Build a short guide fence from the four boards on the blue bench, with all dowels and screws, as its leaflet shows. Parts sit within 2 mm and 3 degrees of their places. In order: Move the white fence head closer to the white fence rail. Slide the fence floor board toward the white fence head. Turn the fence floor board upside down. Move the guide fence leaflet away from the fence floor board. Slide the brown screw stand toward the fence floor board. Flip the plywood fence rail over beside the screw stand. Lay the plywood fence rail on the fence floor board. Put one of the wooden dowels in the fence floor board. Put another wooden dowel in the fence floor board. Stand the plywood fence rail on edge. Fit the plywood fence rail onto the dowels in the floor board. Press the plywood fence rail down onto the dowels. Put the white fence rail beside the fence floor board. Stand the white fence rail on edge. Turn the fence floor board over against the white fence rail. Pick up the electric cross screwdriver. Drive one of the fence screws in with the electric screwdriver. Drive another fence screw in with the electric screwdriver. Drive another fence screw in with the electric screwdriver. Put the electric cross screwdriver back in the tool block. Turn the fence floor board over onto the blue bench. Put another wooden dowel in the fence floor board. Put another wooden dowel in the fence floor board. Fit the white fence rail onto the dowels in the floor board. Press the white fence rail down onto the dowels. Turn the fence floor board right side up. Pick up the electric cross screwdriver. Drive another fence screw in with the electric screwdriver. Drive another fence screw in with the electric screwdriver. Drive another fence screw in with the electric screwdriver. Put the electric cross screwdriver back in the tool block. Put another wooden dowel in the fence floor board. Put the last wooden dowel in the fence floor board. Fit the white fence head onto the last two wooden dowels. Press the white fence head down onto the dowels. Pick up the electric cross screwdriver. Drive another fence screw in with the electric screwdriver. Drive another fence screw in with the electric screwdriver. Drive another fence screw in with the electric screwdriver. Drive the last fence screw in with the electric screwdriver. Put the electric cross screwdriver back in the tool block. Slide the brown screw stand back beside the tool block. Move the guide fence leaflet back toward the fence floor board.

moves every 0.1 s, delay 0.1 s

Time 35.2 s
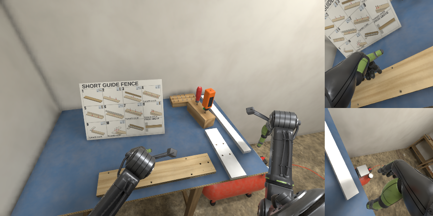C539 R614638364500600500568500573084t515497624i521595627m504596625r488597622l473596607e577625282 L479643333500600500533500406000t554412588i516440627m505454588r489455590l472454588e441621253

Ri500504498 Lt472541492i500507498l503502483
Ri500502498 Lt472542490i499507498m500500498r500500497l501500495
Rt507504501i501505497m500501500 Lt473542490i499506498
Rt534523500i502518492m500510500r499504499l499502499 Lt484542486i498505499
Rt555551487i504532485m500529496r498517496l497507497 Lt490536494i498502500
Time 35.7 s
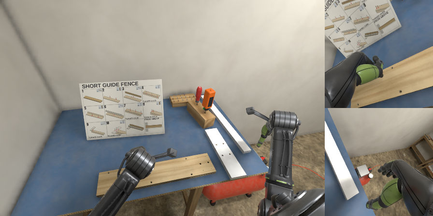C539 R614638364500600500568500573084t519498625i521597625m504597625r488597622l473596607e577625282 L479643333500600500533500406000t533434583i517449625m506456575r490460567l478462560e441621253

Rt551574467i505539477m501541489r497529491l493515492 Li498498501
Rt516582453i504527482m501539483r496534484l489524482 Lt498504499i498501500
Rt489562461i502514489m501529481r497526485l490522481 Lt499502499i499503499
Rt481534478i501507493m500511492r498514490l494511490 Lt498502500
Rt490510494i499500500r499508493l498504496 Lt497502500
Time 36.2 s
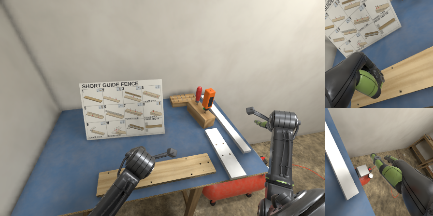C539 R614638364500600500568500573033t567596578i526639602m505648607r483637606l462619591e577625282 L479643333500600500533500406000t526455580i517450625m506456575r490460567l478462560e441621253

Rt495495505i493477518m499478513r500494505l500499501 Lt497501500i499501500
Rt493480512i490443529m499426514r502449517l502476513
Rt483466511i492419522m501401479r506408495l511436508 Lt498500500
Rt471456502i498429507m502423458r507413458l515423479 Li500499500
Rt471462494i501460497m502465457r504450450l513445460 Li500499500
